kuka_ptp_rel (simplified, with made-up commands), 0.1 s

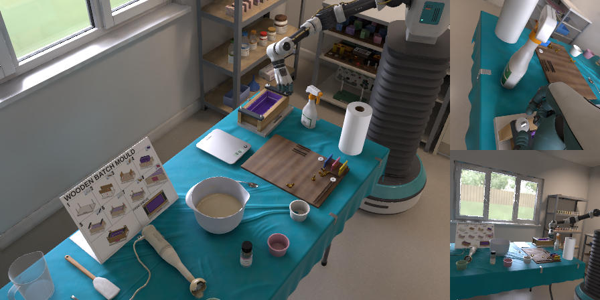R joints 6 64 56 103 -71 -71, 336 -607 102, -5 10 -99, 83 55 1, 15, tips 17 26 106, 17 68 107, 6 43 74, -10 39 65, -21 39 60. Torso joints 407. Base. Camera 2263 -376 1434, -71 -21 -67, -28 96 0

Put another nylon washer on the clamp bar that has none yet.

PTP_REL {A1 -1.37, A2 1.40, A3 1.44, A4 1.57, A5 0.58, A6 0.81}
GRIP(15.0)
SET_ring({ring_x -0.2, ring_y 0.9, ring_z 1.3})
